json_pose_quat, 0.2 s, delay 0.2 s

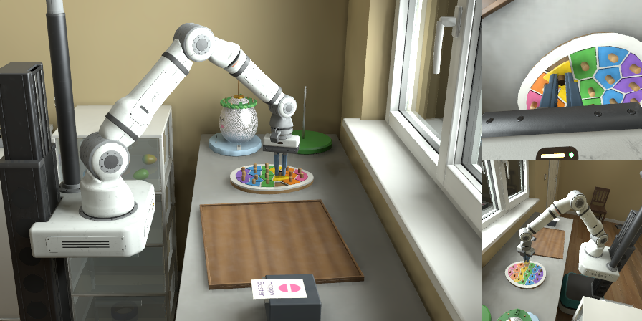R 569 271 63, 0 -1 -100, -97 23 0, 11. Camera 407 -1610 809, 2 94 -35, 100 -2 0
{"arm": {"position": [0.569, 0.271, 0.063], "rotation": [0.003, 0.620, -0.785, 0.001], "gripper": 0.011}}

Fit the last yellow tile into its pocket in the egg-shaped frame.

{"arm": {"position": [0.570, 0.271, 0.041], "gripper": 0.000}}
